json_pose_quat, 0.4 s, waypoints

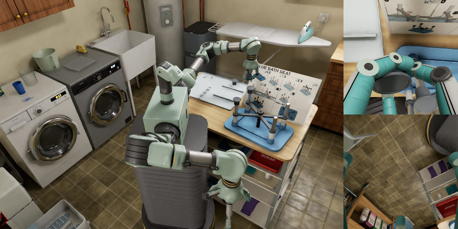R 334 -456 1112, 0 0 -100, 0 100 0, 142, tips 0 -82 147, 71 41 147, -71 41 147. L 448 489 1072, 2 3 -100, 100 3 2, 18, tips 0 6 140, 11 17 134, 1 -24 138. Base. Camera 300 -960 1952, -20 75 -63, 98 19 -9
{"right": {"position": [0.334, -0.456, 1.112], "rotation": [0.001, 0.000, -1.000, -0.001], "gripper": 0.142, "thumb": [0.000, -0.082, 0.147], "index": [0.071, 0.041, 0.147], "middle": [-0.071, 0.041, 0.147]}, "left": {"position": [0.448, 0.489, 1.072], "rotation": [0.003, -0.695, -0.719, -0.015], "gripper": 0.018, "thumb": [0.000, 0.006, 0.140], "index": [0.011, 0.017, 0.134], "middle": [0.001, -0.024, 0.138]}, "base": [0.000, 0.000, 0.000]}

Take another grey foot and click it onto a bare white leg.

{"right": {"position": [0.334, -0.455, 1.112]}, "left": {"position": [0.356, 0.587, 0.977], "rotation": [0.001, -0.689, -0.725, -0.004], "gripper": 0.026, "thumb": [0.004, -0.014, 0.123], "index": [-0.023, -0.008, 0.120], "middle": [0.010, 0.025, 0.112]}}
